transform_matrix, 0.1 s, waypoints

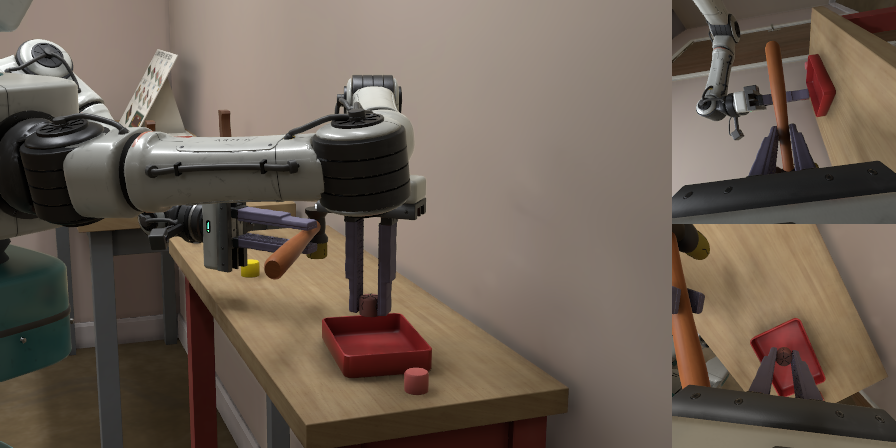R 407 -355 62, 0 0 -100, 30 -95 0, 27. L 440 -218 123, 12 -99 0, 0 0 -100, 21. Base. Camera -563 -1092 442, 76 62 -22, 63 -77 0
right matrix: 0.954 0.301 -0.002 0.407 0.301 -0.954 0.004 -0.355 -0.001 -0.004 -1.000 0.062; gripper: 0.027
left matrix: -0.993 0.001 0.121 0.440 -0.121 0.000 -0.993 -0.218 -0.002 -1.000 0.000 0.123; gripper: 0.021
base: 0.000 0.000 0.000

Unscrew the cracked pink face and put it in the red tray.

right matrix: 0.953 0.304 -0.002 0.407 0.304 -0.953 0.002 -0.354 -0.002 -0.003 -1.000 0.038; gripper: 0.000
left matrix: -0.992 -0.008 0.126 0.440 -0.126 0.004 -0.992 -0.217 0.008 -1.000 -0.005 0.123; gripper: 0.000
